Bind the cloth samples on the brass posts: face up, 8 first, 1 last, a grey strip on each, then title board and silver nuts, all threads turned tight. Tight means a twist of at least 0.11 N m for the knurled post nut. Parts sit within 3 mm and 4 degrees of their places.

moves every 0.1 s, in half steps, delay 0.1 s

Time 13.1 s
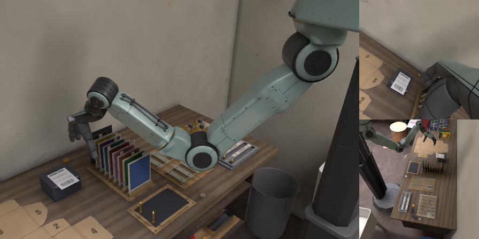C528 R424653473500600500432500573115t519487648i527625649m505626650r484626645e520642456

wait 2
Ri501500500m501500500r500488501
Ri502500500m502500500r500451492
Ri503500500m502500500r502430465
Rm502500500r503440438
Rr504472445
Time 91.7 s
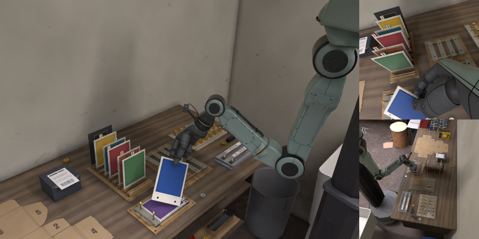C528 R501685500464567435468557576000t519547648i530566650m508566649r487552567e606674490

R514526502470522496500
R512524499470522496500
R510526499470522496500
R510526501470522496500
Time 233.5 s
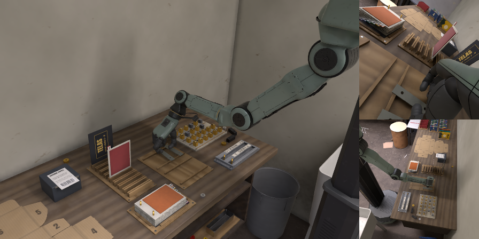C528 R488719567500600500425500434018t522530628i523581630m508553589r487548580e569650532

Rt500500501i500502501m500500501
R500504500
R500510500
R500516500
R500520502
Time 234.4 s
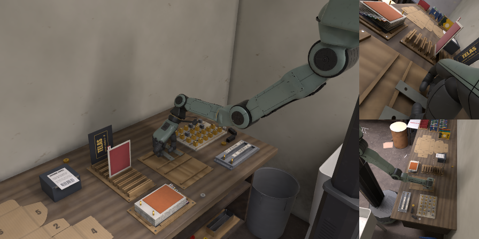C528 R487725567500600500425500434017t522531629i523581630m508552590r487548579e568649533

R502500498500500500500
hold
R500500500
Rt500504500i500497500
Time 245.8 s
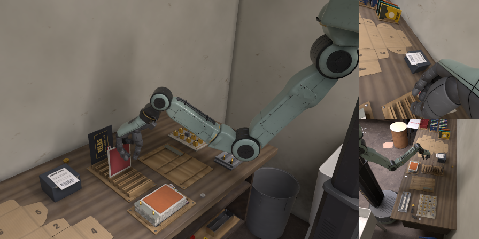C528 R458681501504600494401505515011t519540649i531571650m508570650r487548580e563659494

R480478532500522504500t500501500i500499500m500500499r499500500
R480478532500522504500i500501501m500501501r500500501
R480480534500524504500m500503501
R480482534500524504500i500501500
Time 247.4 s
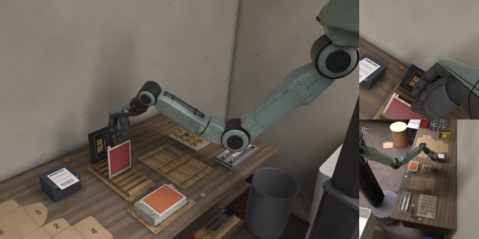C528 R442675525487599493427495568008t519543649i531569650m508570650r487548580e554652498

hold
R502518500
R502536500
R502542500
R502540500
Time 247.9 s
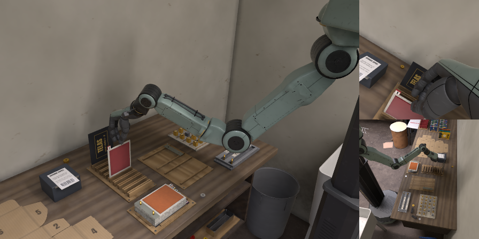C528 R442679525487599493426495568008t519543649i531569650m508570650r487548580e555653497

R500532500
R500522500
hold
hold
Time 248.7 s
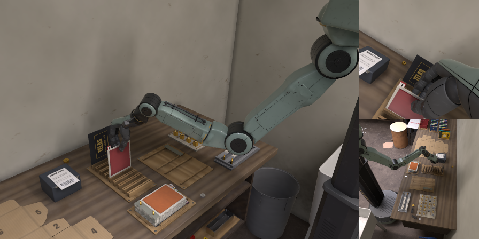C528 R443687525487599493426495568008t519543649i531569650m508570650r487548580e557655497

Ri500495500
Rt500503500m500495500
Rt501507497i499497498m499498498r500500499
Rt501515494i498494497m499495496r500500496
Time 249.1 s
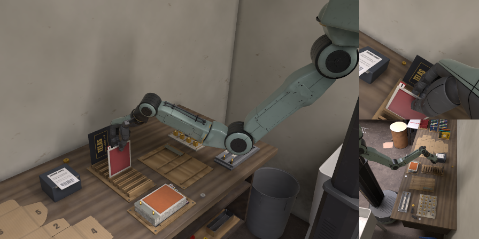C528 R443687525487599493426495568002t519545650i531566651m509566651r487548580e557655497

R500498500t502521492i498491496m499492495
R500488500t502519493r500500496
R500476500498500498500r500500497
R502460500494502497500r500500497
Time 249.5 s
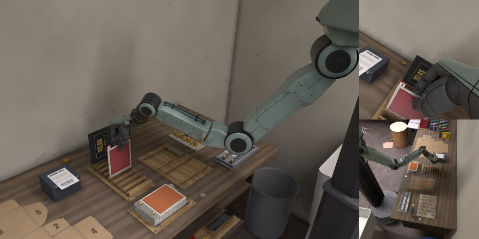C528 R442686525487599493426495568000t519547648i531566650m508566649r487548576e557655497

R506448499490504497500r500500497
R519458496484508498500r500501497
R531474494478512501500
R539490491471516503500r500501497
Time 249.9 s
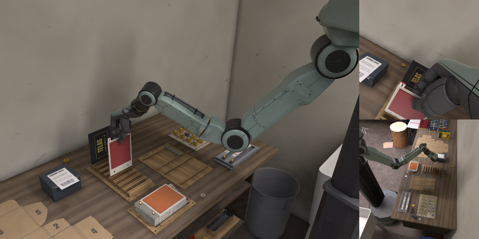C528 R444677524488598487429501570000t519547648i531566650m508566649r487549572e554653499

R544498489468520502500
R544502489468520502500
R542506489468520502500r500501498
R542508487468520500500
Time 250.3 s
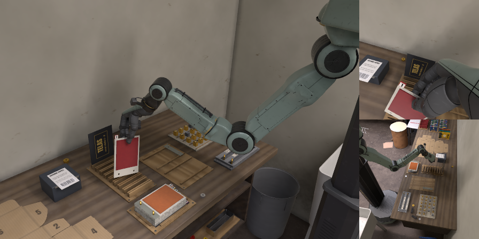C528 R453675521482593467439516578000t519547648i531566650m508566649r487550569e560657500

R544508487468520500500
R544508489468520500500
R544508489470520500500
R542508487470520498500
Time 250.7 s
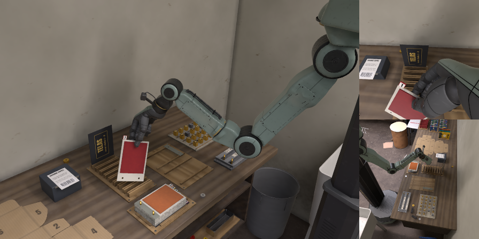C528 R462677517474582449451534580000t519547648i531566650m508566649r487551567e568662501

R542510487468522498500
R542514487468522498500
R542520487470520498500
R542526487470520498500
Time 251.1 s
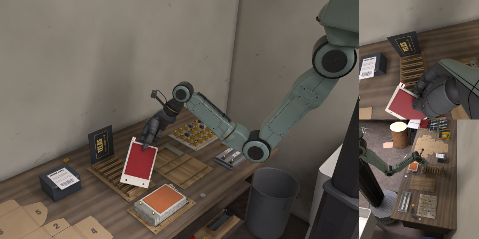C528 R471678514464568437465553577000t519547648i531566650m508566649r487551567e577666501

R542530487468520498500
R542532487468522496500
R542532485468522496500
R542532485470520496500
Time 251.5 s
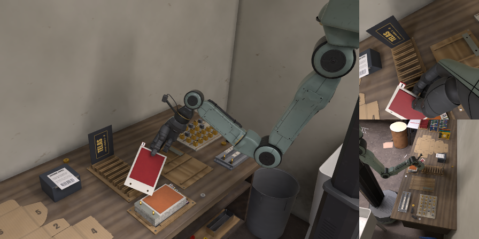C528 R479683511455555429476568569000t519547648i531566650m508566649r487551567e589670498

R542534485470520496500
R542534485468520496500
R542534485468520496500
R542532485470520494500
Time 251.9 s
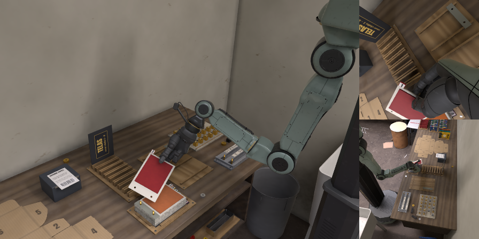C528 R488691506443537427489585551000t519547648i531566650m508566649r487551567e601673494

R542532483468520494500
R540532483468520494500
R540532485468520494500
R540532485468518494500
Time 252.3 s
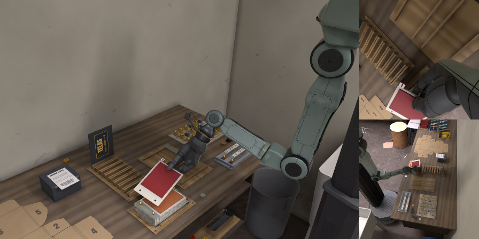C528 R497697503432522430499595531000t519547648i531566650m508566649r487551567e612675489

R540530485470518494500
R530524487478514495500
R519516490486508496500
R509508495492504499500
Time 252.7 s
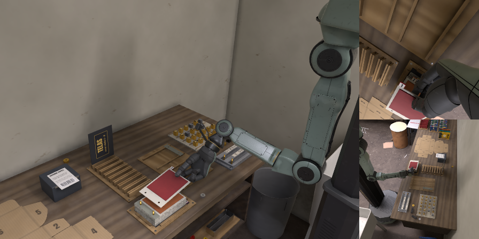C528 R505703500424510436505599510000t519547648i531566650m508566649r487551567e621675483

hold
hold
hold
R495498495502500498500
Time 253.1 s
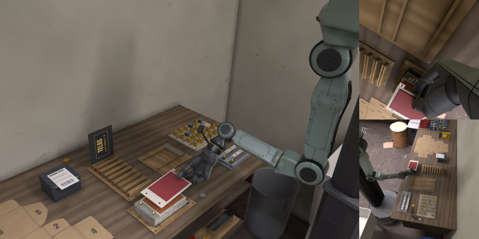C528 R506704499423508437506600506000t519547648i531566650m508566649r487551567e622674483

R489496489505500495500
R484494482507500493500
R482496482507500493500
R484496484505500495500
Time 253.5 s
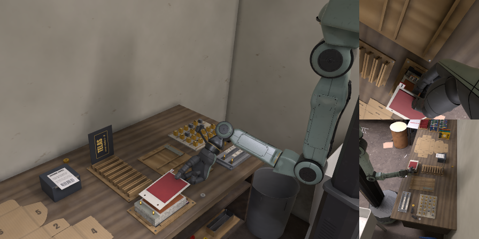C528 R504703497423513437509599509000t519547648i531566650m508566649r487551567e621675484

R488496486505500495500
R493502491
R496508498
R500508500
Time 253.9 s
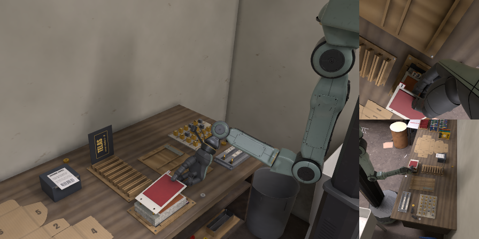C528 R501703494424518438513598513000t519547648i531566650m508566649r487551567e619675485

R500506500
R500508498
R500508498
R502508500
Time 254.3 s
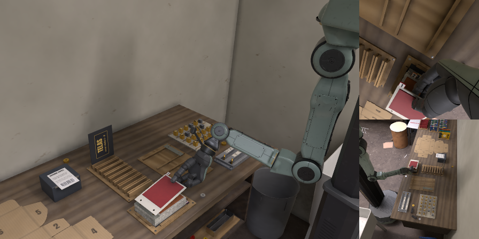C528 R500705494424518438513598513000t519547648i531566650m508566649r487551567e620675485

R502508500
R500506500502502498500
R498502498504502497500
R498498498
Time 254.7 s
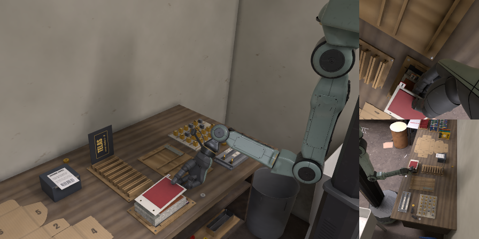C528 R501707494423519438514598513000t519547648i531566650m508566649r487551567e620675485

hold
hold
R500500502
R500500502502500498500t502513495i498493497m500494497r500501500
R500500500505500495500t501505499i499497499m500498499
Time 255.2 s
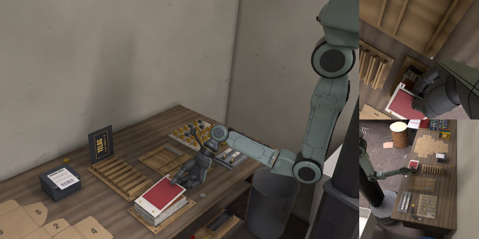C528 R500707494424520439515598514000t519547648i531566650m508566649r487551567e620675485

R498498498509500491500t500499500i500501500m500501500r500499500
R498498498518500484500r500499500
R496498498525500479500i500501500m500501500
R494496497527500475500t500499500i500501500m500501500
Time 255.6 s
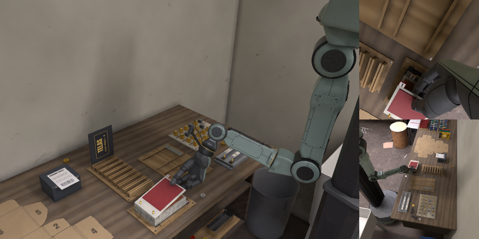C528 R500707494425531441522595522003t519545649i531568650m508568650r487550567e618675486

R498498498527500475500t500497500i500503500m500503500
R503494504527498475500t500492500i500507500m500507500r500499504
R511492511527498477500t500490500i500511499m500510500r500499506
R520490521525496479500t500489500i500513499m500510500r500500508
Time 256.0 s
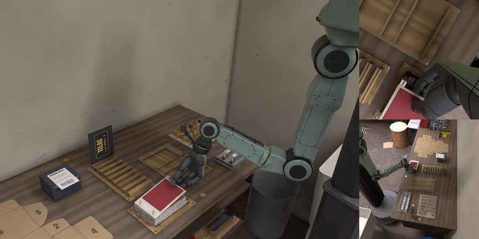C528 R501708494434556450539583540010t519542649i531571650m508571650r487550568e610675488

R525490525520490482500t500493500i500507500m500506500r500499507
R525494525518478486500i500502500r500499506
R523498523516470488500
R522500521515468490500i500498500
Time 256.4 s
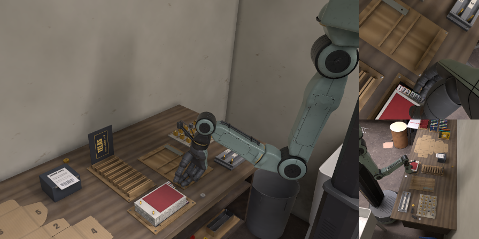C528 R506706499446572455545569557030t519532649i531582650m508581650r487549577e605674489

R520500517513468492500r500500501
R515500512511476493500
R511500509509484495500
hold
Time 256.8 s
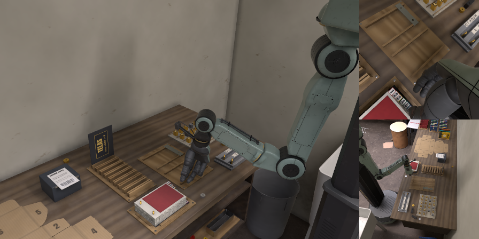C528 R511707503462579452535560572030t519532649i531580650m508581650r487548579e604674489

hold
hold
Rt500499500i499503501m500499500
Rt500490502i498513503m499492495
Rt500474503i495529503m498478474
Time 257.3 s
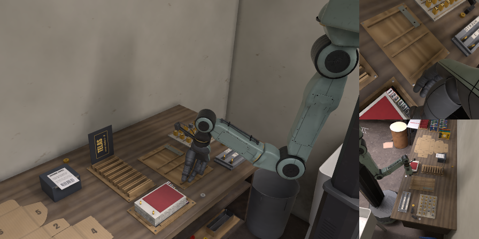C528 R512707503464581453533558574030t519531649i531581650m508581650r487548580e604674489

Rt500464500i495537499m499475456
Rt501468497i492530495m501485453
Rt501479496i493516495m501494467
Rm501499486
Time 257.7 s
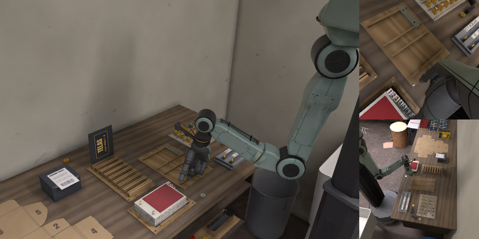C528 R512707503464581453533558574075t519494649i523621650m507554600r487548580e604674489

Rm500498494
hold
hold
R497502512498490500500t500507501i500499500
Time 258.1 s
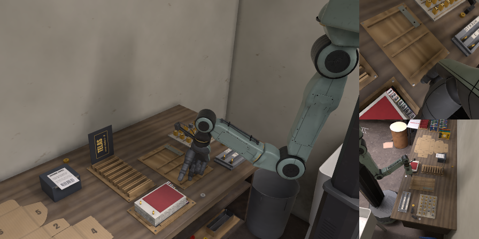C528 R512707503464580453533558574080t520487647i520620650m508552590r487548580e604674489

R493502527498478500500t500510501i500496500
R486502547496464500500t500512501i500493500
R483504558494452497500t500511500i500495499
R480504566496448500500t500511500
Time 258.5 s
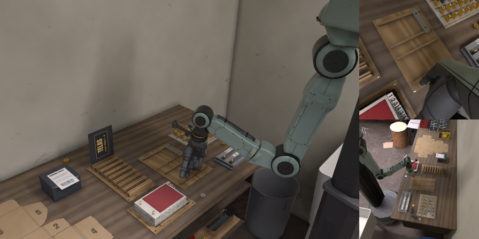C528 R510707510476579444517560578064t520498649i520612652m508552590r487548580e601673491

R480504568496446502500t500510500i500496499
R480504566496444503500t500510496i500493499
R480504562496444503500t500511489i499490495
R481506560495444505500t501510484i500489490
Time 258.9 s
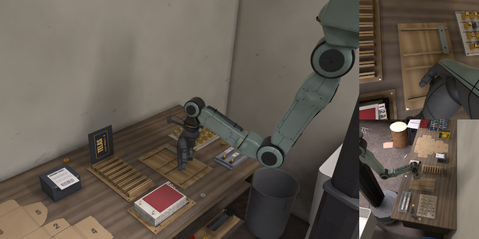C528 R507708525501576435483564575047t520512647i520604650m508552590r487548580e590670500

R481506560495444509500t501506487i501490486
R483504560495444511500t501506490i502491485
R483502558497446512500t501507495i502491490
R483504554496446514500t501508497i502491495
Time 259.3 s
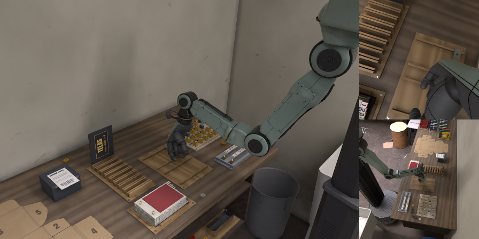C528 R504709538524574437450565557029t521522631i521590633m508552590r487548580e580665510

R486504553498446516500t501503499i501497499
R486504551498448518500t500502500i500497500
R486502549498448520500t500498501i500499500
R488502547499448522500t500502499i501492498m500500498r500500499
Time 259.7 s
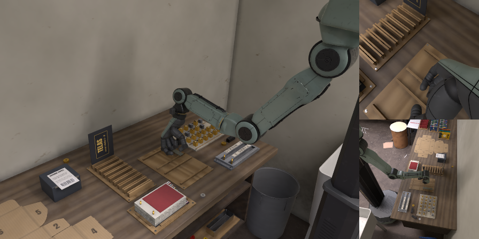C528 R502710550539576448424559529021t522528629i523584630m508552590r487548580e573658521

R488502545499448524500t500500499i500499500m500501500r499500500
R491504543499448524500t500504499r500500501
R491502541501450526500t501507498i501495499m500500499r500500499
R491502539503450529500t500501500i500501500m500499500r501500500
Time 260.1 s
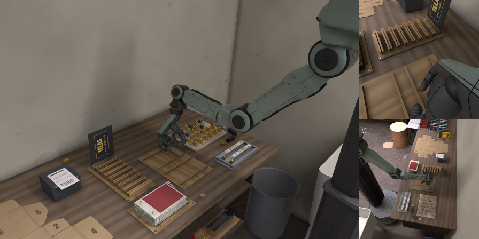C528 R499711561542583463410544495019t522530628i523581630m508553590r486548580e568651530

R493502537504452531500t500500501i500499500
R496502534504454531500i499504501m500500501r500500501
R496502532506454531500
R497502528508454533500
